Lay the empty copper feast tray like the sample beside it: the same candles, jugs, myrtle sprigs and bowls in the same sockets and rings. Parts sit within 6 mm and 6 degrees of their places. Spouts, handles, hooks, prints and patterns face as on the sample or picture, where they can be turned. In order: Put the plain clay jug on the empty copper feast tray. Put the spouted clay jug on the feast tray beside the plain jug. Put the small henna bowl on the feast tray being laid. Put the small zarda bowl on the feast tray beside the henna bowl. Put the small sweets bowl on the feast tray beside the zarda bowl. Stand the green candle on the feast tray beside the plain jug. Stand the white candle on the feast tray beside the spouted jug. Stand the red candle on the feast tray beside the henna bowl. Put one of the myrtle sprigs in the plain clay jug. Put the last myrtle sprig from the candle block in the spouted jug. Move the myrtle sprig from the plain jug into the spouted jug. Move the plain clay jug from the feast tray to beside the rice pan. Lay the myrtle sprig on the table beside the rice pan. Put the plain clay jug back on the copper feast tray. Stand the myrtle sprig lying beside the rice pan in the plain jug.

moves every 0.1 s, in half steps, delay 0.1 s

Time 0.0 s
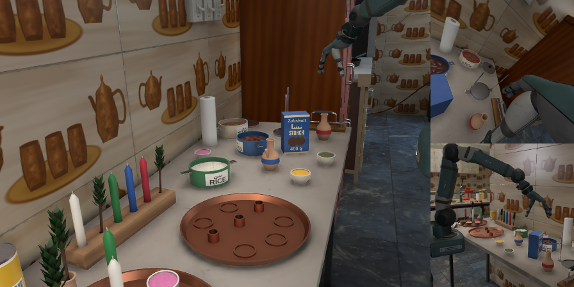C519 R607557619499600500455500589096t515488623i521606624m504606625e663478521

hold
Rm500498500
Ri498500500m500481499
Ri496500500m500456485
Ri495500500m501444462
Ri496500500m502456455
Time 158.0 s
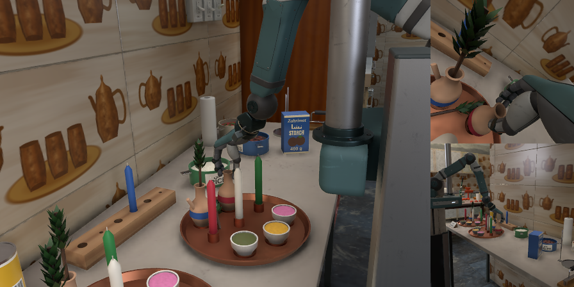C519 R501605490500600500430500571031t515523625i524568626m506570625e546471449

R500500500t500505500i500492500m500495500
Rt500506500i500492499m500495500
Rt500501500i500497499m500495500
Rt500501499m500495500
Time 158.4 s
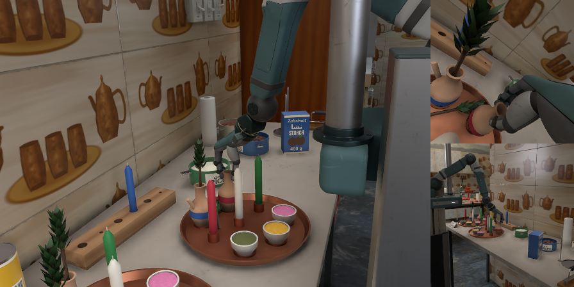C519 R501605490500600500430500571020t515527625i524561626m506564625e546471449

Rm500495500
Rm500495500
R500498500t500503499m500499499
R500488500t501508499i499496499m500499499
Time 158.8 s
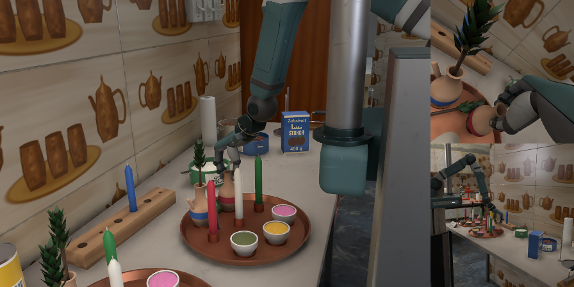C519 R501605490500600500430500571019t515526625i524561626m506560626e546471450

R500474500t501513497i499494498m500497498
R500454502t501511498
R497438505
R482434522t501511498i499493498m500495498
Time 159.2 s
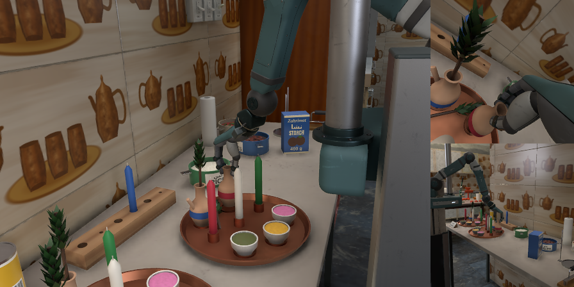C519 R501599491500600500430500571017t515528624i524560626m506560625e550465446

R462442543t501512497
R444460563500502500500t501513497i499492498m500494498
R434480573
R432502576
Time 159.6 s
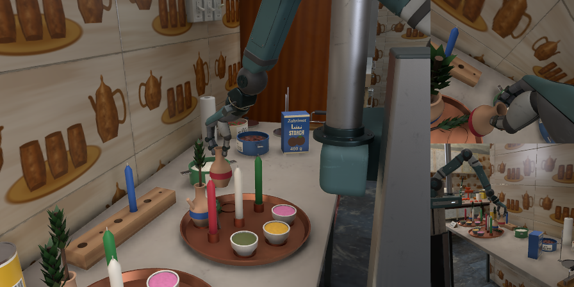C519 R492589500500600500430500572017t515528625i525560626m506559625e550465447

R439522570
R455546550
R472560530
R487554515
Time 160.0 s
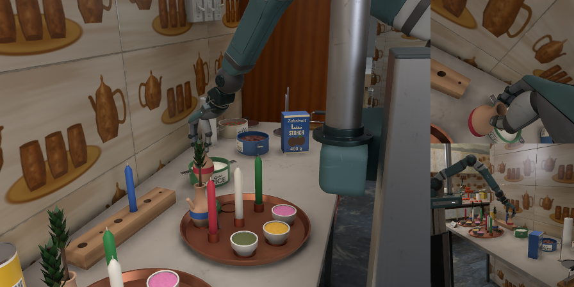C519 R481595513501600500430501572017t515528625i525560626m507559626e544478453

R497536505
R502518500
R502506498
hold
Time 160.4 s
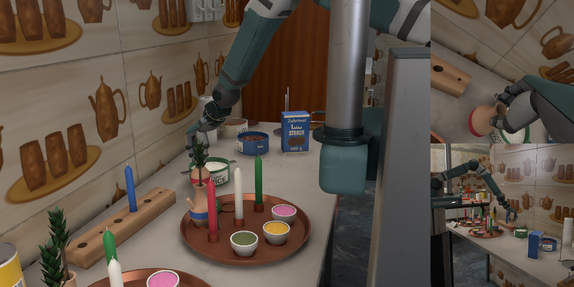C519 R480601514500600500430500572017t515528625i525560626m507559626e542482455

hold
R500506500
R498512502
R498516502
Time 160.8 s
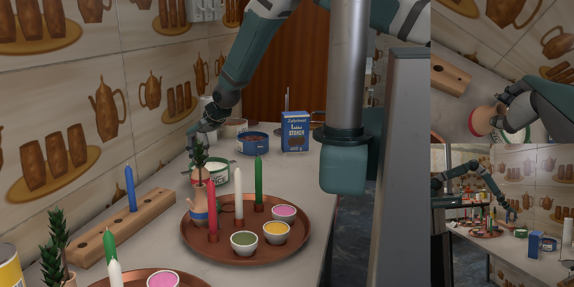C519 R480603514500600500430500572017t515528625i525560626m507559626e542483455

R498516502
R500516500
R502514498
R502508498
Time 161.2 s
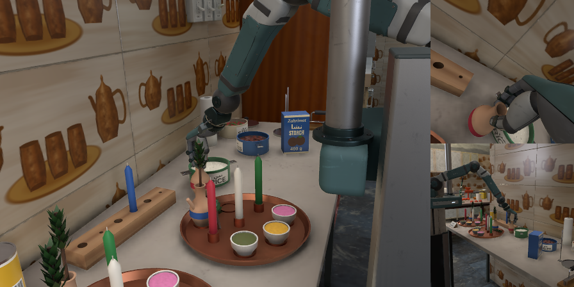C519 R479606515500600500430500572017t515528625i525560626m507559626e541486456

hold
R502502500
hold
Rt501510498i498494498m500496498
Rt500503499i499498499m500499499
Rt500499500i500501500m500501500
Rt500497500i500503500m500503500
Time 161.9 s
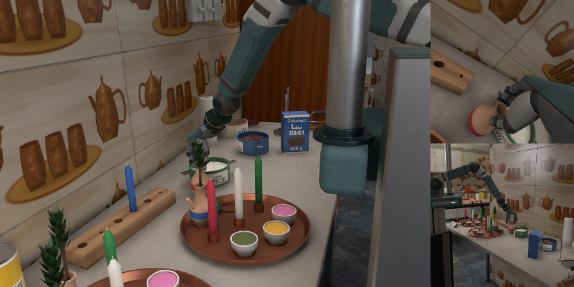C519 R479607514500600500430500572018t515527625i524560626m507560625e541486456

Rt500495500i500505500m500505500
Rt500487499i501517499m500513499
Rt500491500i500514500m500515500
Rt500496500i499509500m500511500
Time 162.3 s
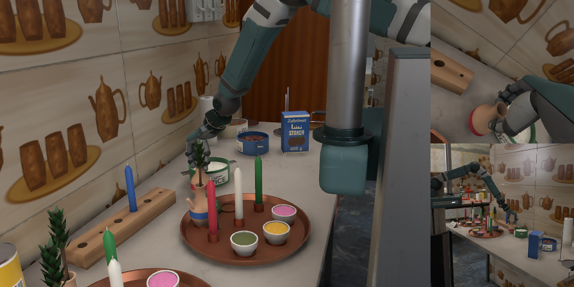C519 R480607514500600500430500572040t515517624i525574626m507571625e541486456

Ri499502500
Rm500501500
hold
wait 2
R500486500
